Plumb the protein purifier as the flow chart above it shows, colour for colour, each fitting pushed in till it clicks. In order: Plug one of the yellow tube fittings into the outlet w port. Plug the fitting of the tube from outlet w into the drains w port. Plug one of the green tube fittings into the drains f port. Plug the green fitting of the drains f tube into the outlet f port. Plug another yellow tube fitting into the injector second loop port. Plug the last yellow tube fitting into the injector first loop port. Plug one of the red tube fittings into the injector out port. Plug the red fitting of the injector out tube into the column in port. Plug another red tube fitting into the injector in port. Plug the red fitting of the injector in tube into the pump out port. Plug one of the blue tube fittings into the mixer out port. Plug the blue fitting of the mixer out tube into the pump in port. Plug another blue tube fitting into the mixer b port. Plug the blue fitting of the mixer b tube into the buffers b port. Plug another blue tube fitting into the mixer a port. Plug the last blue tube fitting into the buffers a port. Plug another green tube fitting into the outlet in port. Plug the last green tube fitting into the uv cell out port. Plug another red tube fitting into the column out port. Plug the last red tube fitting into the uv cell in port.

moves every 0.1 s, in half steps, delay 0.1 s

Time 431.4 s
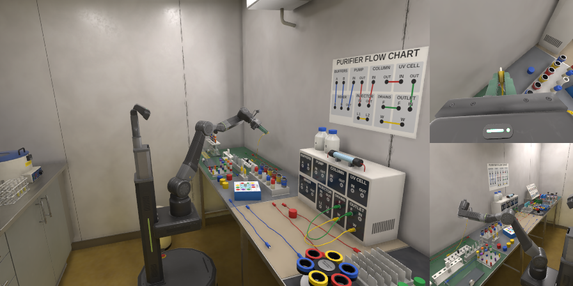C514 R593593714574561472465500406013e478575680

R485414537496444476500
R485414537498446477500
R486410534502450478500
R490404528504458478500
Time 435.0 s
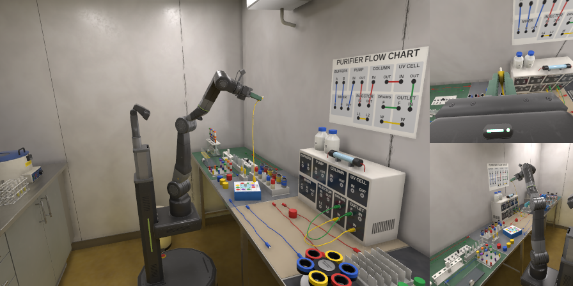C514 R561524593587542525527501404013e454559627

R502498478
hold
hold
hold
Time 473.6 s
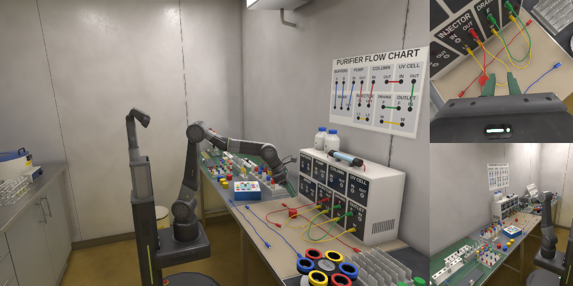C514 R585632523547586480463499407026e475560566

R427508492501552502500
R440524494499542502500
R454544495500530500500
R472566496502518501500
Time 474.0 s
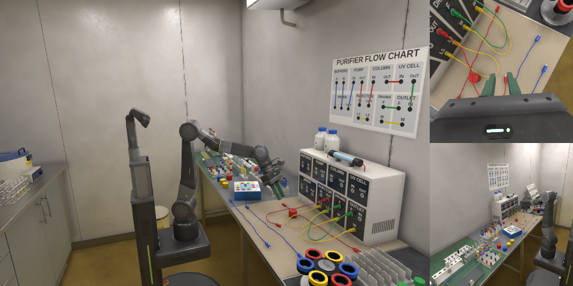C514 R571636521538586466434499425026e466558569

R486580498502510501500
R496576501
R498560501
R498536501
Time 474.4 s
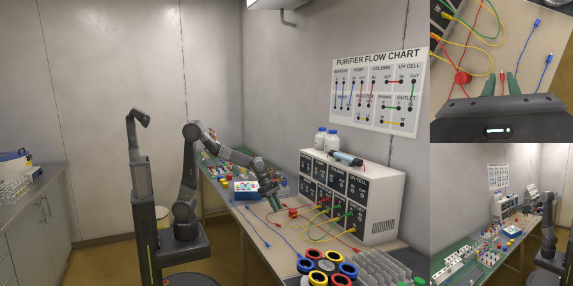C514 R568652521535587464429500430026e470558568

R498516499
hold
R499502502
R499500502
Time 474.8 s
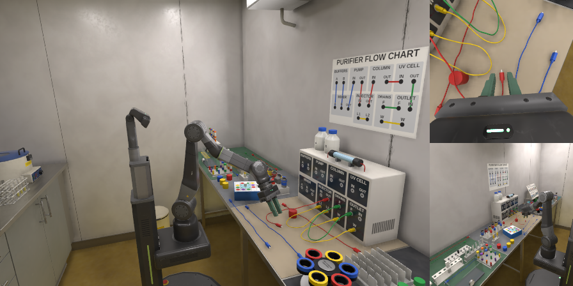C514 R568655521535587464429500430026e472559568

hold
hold
R498512499
R500528500
R500542500
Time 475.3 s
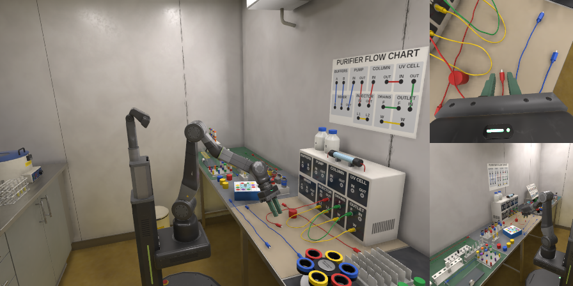C514 R568656521535587464429500430026e473559568

R500548500500502500500
R500544500
R499536502
R499522502
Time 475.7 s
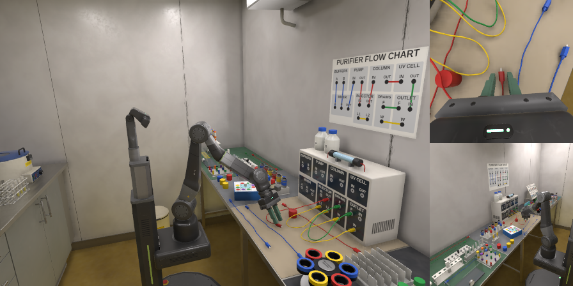C514 R569666521535587464428500430026e479561567

R498512501
hold
hold
R500498500500500500474
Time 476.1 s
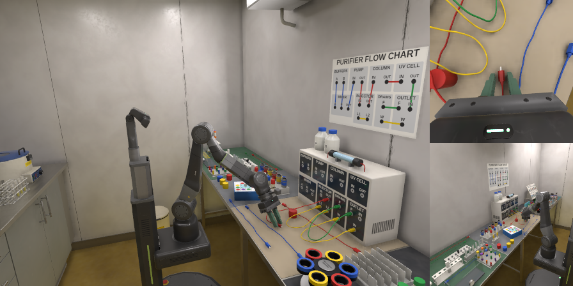C514 R568669521535587464428500430026e481561566

hold
hold
hold
hold
hold
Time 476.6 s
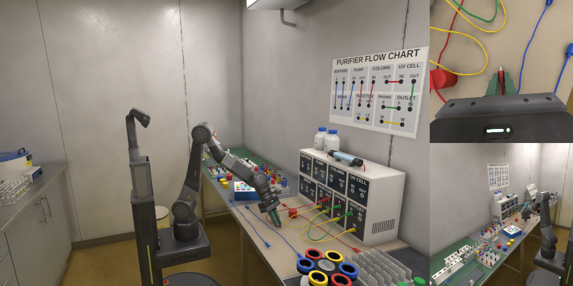C514 R569669521535587464428500430013e481561566

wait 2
R498484501
R498466501
R498440501
R499420502
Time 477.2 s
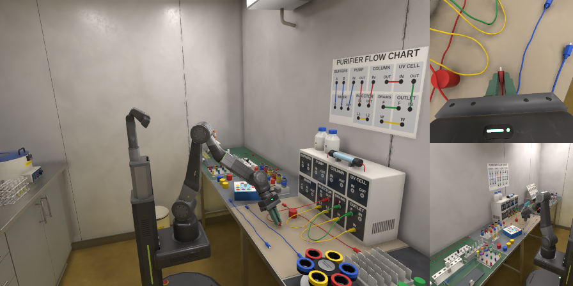C514 R569666521535587464428500430013e479561567

R499402502
R502396501498498499500
R510400501498492499500
R524410503500484500500
